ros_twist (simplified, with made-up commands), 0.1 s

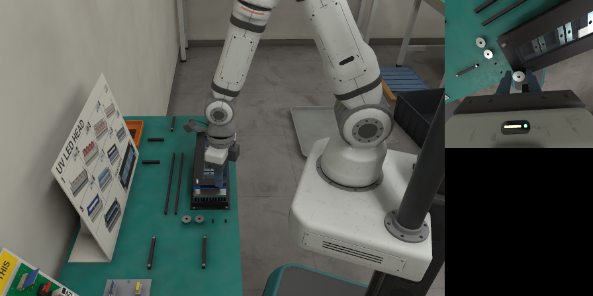R 373 89 897, 0 0 -100, 3 -100 0, 32. Base. Camera 86 811 1600, 29 -74 -61, -93 -36 -1

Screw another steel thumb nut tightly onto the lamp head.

twist: {linear: {x: 0.000, y: 0.000, z: 0.000}, angular: {x: 0.00, y: 0.00, z: 0.00}}
gripper: {position: 0.032}
cmd_vel: {linear: {x: 0.000, y: 0.000}, angular: {z: 0.00}}
